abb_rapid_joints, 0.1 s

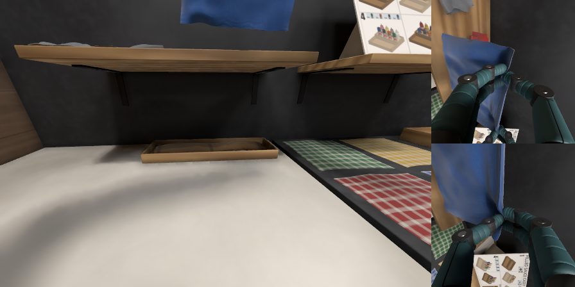R joints 147 71 -98 100 84 -68 62, 557 -174 565, 87 2 -50, 50 1 87, 0, tips 0 -8 145, 12 6 146, -12 4 146. L joints 131 37 -66 82 64 -94 -109, 556 -15 566, 87 2 -50, 50 2 87, 0, tips 0 8 145, 12 -3 147, -12 -4 147. Torso joints 478. Base. Head -5 22. Camera 200 -8 249, 92 -8 -38, -9 -100 0
T_ROB_R: MoveAbsJ [147.3,71.3,-98.1,100.3,83.6,-67.6,62.5], vmax, fine, tool0;
T_ROB_R: g_MoveTo 0.0;
T_ROB_R: Set_thumb [0.0,-8.1,144.7];
T_ROB_R: Set_index [11.5,5.9,146.5];
T_ROB_R: Set_middle [-11.5,4.4,146.1];
T_ROB_L: MoveAbsJ [130.9,37.4,-65.7,81.7,64.0,-93.8,-109.1], vmax, fine, tool0;
T_ROB_L: g_MoveTo 0.0;
T_ROB_L: Set_thumb [0.0,7.7,144.8];
T_ROB_L: Set_index [11.5,-2.9,146.8];
T_ROB_L: Set_middle [-11.5,-3.6,146.6];
Set_torso [478.2];
Set_base [0.0,0.0,0.0];
Set_head [-5.0,22.1];

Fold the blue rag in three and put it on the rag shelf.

T_ROB_R: MoveAbsJ [146.4,71.9,-98.3,101.7,82.4,-67.0,63.6], vmax, fine, tool0;
T_ROB_R: g_MoveTo 0.2;
T_ROB_R: Set_thumb [0.0,15.4,130.7];
T_ROB_R: Set_index [11.5,-14.1,135.8];
T_ROB_R: Set_middle [-11.5,-14.5,136.2];
T_ROB_L: MoveAbsJ [129.8,37.8,-66.0,83.5,63.3,-94.0,-107.5], vmax, fine, tool0;
T_ROB_L: Set_thumb [0.0,-16.1,130.8];
T_ROB_L: Set_index [11.5,17.8,135.1];
T_ROB_L: Set_middle [-11.5,16.2,135.8];
